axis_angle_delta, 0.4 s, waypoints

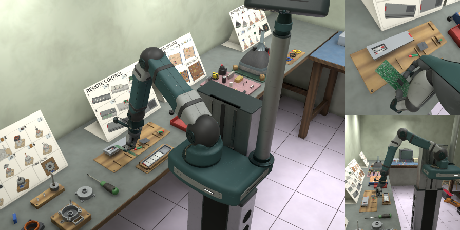R -28 -489 75, 53 4 -85, -78 -36 -51, 21, tips 17 22 106, 17 71 108, 6 45 65. Base. Camera 1016 670 1369, -63 -53 -57, -65 76 1

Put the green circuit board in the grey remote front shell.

position: 0.7 2.1 0.0; rotation: 0.37 -0.15 -0.92 35.9; gripper: 0.6; thumb: 0.0 0.2 -0.1; index: 0.1 -0.4 -0.1; middle: 0.0 0.0 0.0
base: 0.0 0.0 0.0
